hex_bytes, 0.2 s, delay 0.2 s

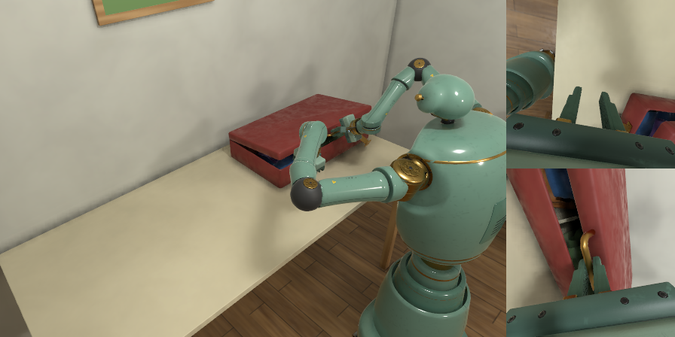R 329 866 1493, -54 54 64, -35 -84 41, 10. L 157 846 1120, -7 99 7, -64 -10 76, 30. Base. Camera 1037, -2 57 82, 100 4 0

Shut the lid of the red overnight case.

8057E080E800800800EEB800800800800800800B96800800800
